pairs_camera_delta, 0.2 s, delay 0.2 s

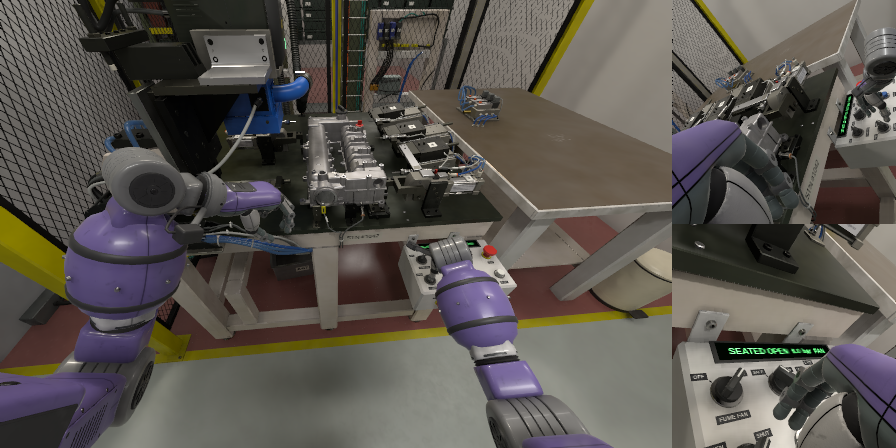R 300 139 687, 0 70 71, 66 -54 53, 47, tips 15 16 124, 24 78 125, 6 78 125, -10 40 66. L -116 15 454, 13 62 78, -73 59 -34, 21, tips 15 -29 124, 23 -65 125, 6 -65 125, -10 -40 66. Base. Head 6 45. Camera 1426, 0 -71 -71

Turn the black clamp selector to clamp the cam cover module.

R: position x=+17 y=-11 z=-71 rotation rx=-0.2 ry=-0.2 rz=+0.1 grip=+1 thumb thumb_x=+0 thumb_y=+0 thumb_z=+1 index index_x=+0 index_y=+1 index_z=+0 middle middle_x=+0 middle_y=+0 middle_z=+0 ring ring_x=+0 ring_y=+0 ring_z=-1 | L: position x=+0 y=+0 z=+0 thumb thumb_x=+0 thumb_y=+0 thumb_z=+0 index index_x=+0 index_y=+1 index_z=+0 ring ring_x=+0 ring_y=+0 ring_z=+0 | base forward=+0 left=+0 turn_left=+0.0
